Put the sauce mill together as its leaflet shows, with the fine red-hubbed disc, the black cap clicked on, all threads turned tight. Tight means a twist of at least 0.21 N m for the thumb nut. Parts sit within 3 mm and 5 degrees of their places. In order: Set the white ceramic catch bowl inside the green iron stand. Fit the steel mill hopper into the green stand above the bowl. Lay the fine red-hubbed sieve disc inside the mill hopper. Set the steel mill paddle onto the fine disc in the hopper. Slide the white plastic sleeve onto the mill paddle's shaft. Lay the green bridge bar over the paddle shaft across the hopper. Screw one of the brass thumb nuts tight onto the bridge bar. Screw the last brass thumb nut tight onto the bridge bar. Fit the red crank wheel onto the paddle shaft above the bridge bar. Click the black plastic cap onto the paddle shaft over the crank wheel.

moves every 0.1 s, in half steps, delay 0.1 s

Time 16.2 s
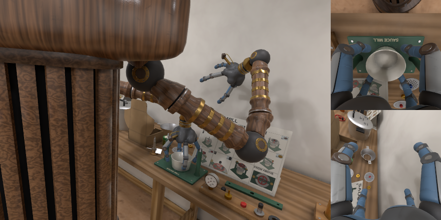C514 R579521519462550578592515535195t500390679i609500679m500609679r391500679e581563400 L531615463500600500400500491118t500569679i568500679m500432679r432500679e428529481

L499472498
L498458496
L497446497t500497500i497500500m500503500r503500500
L493428499t500492500i492500500m500508500r508500500e499464507
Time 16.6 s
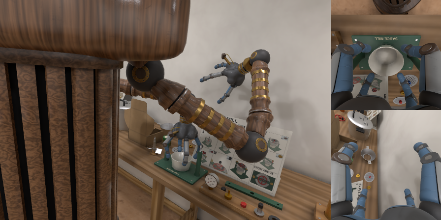C514 R579521519462550578592515535195t500390679i609500679m500609679r391500679e581563400 L531609463500600500400500491118t500569679i568500679m500432679r432500679e428527482

L487414501t500488500i488500500m500512500r512500500e496454511
L472402502501496502500t500488500i488500500m500512500r512500500e483448516
L456396505501490502500t500488500i488500500m500512500r512500500e475444522
L437398511501486502500t500488500i488500500m500512500r512500500e459446530
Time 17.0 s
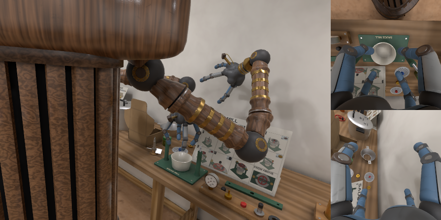C514 R579521519462550578592515535195t500390679i609500679m500609679r391500679e581563400 L526589463500600501401500488093t500556679i557500679m500443679r443500679e425517486

L420410512502484504500t500499500i498500500m500502500r502500500
L410418515502480504500t500496499i493500498m500507498r508500498
L402430516502476505500t500496500i496500500m500504500r504500500e429462532
Re498500501 L394442518504476505500t500497499i496500499m500504499r504500499e424464530
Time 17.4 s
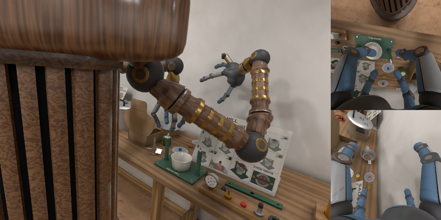C514 R579521519462550578592515535195t500390679i609500679m500609679r391500679e581563400 L509570467499600503403500475078t500549678i548500678m500452678r452500678e411506494

L390450519504476505500t500495499i493500498m500508498r508500498e416470527
L387458518502474505500t500501500i501500500m500499500r499500500e414480524
L386460521504474505500t500497500i496500500m500504500r504500500e406474521
L384468520503474503500t500501501i502500502m500498502r498500502e404478515
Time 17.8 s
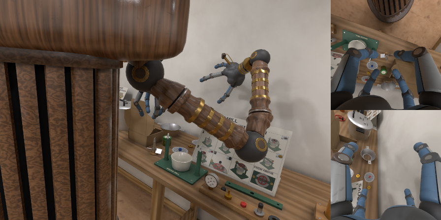C514 R579521519462550578592515535195t500390679i609500679m500609679r391500679e581563400 L485559472497600506410500457069t500545678i544500677m500456677r457500678e391499501

L381472519503474503500t500499500i498500500m500502500r502500500e399482511
L381474519504474505500t500495499i492500498m500508498r508500498e401482505
L382476521504474505500t500500501i501500500m500499500r499500500e399484500
L382478521503474503500i503500501m500497501e394484494
